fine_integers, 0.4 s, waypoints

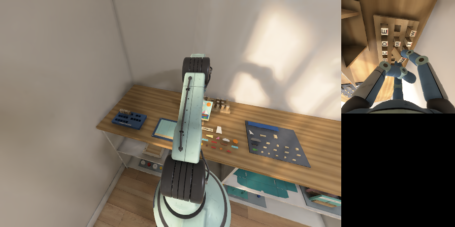R -1 -717 128, -17 -24 -96, -32 -91 28, 26, tips 0 28 102, 16 6 151, -15 8 150. Base. Head -73 46. Camera -8 133 728, 20 -67 -72, -96 -28 0
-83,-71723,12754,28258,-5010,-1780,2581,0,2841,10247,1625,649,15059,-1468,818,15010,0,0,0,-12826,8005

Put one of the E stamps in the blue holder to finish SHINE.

11991,-70229,12754,28841,2456,478,1114,0,2840,10174,1164,595,14925,-991,729,14860,79,-5,1,-12813,7997
